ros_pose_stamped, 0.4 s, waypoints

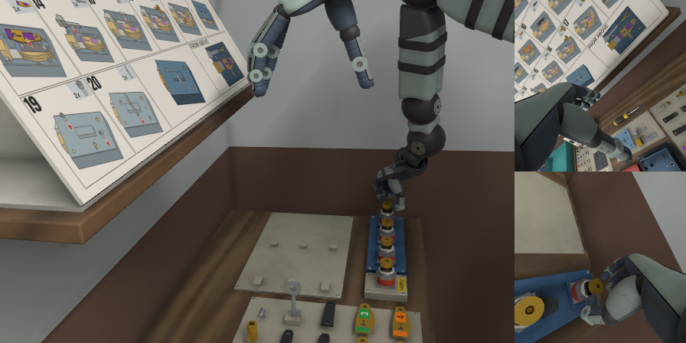R 320 -515 854, -1 1 -100, 42 -91 -1, 17, tips 14 19 90, 14 60 91, 5 37 62, -9 34 55. L 487 21 1233, 0 0 -100, -100 0 0, 81, tips 13 10 103, 18 -89 104, 3 -89 105, -11 -90 102. Base. Camera 494 502 1320, 10 -93 -34, -99 -9 -6
right_pose: {position: {x: 0.3202, y: -0.5153, z: 0.8540}, orientation: {x: -0.976, y: -0.217, z: 0.004, w: 0.006}}
right_gripper: {position: 0.0170}
right_thumb: {thumb_x: 0.0143, thumb_y: 0.0187, thumb_z: 0.0901}
right_index: {index_x: 0.0142, index_y: 0.0597, index_z: 0.0910}
right_middle: {middle_x: 0.0053, middle_y: 0.0369, middle_z: 0.0621}
right_ring: {ring_x: -0.0085, ring_y: 0.0338, ring_z: 0.0552}
left_pose: {position: {x: 0.4872, y: 0.0210, z: 1.2331}, orientation: {x: 0.707, y: -0.707, z: -0.001, w: 0.000}}
left_gripper: {position: 0.0806}
left_thumb: {thumb_x: 0.0126, thumb_y: 0.0103, thumb_z: 0.1033}
left_index: {index_x: 0.0177, index_y: -0.0890, index_z: 0.1043}
left_middle: {middle_x: 0.0033, middle_y: -0.0895, middle_z: 0.1053}
left_ring: {ring_x: -0.0106, ring_y: -0.0901, ring_z: 0.1021}
base: {forward: 0.0000, left: 0.0000, turn_left: 0.000}

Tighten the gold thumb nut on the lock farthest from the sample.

right_pose: {position: {x: 0.3227, y: -0.5165, z: 0.8543}, orientation: {x: -0.854, y: -0.520, z: 0.002, w: 0.003}}
right_gripper: {position: 0.0168}
right_thumb: {thumb_x: 0.0141, thumb_y: 0.0184, thumb_z: 0.0901}
right_index: {index_x: 0.0136, index_y: 0.0598, index_z: 0.0909}
right_middle: {middle_x: 0.0053, middle_y: 0.0372, middle_z: 0.0615}
right_ring: {ring_x: -0.0085, ring_y: 0.0338, ring_z: 0.0553}
left_pose: {position: {x: 0.4871, y: 0.0208, z: 1.2331}, orientation: {x: 0.707, y: -0.707, z: -0.001, w: 0.001}}
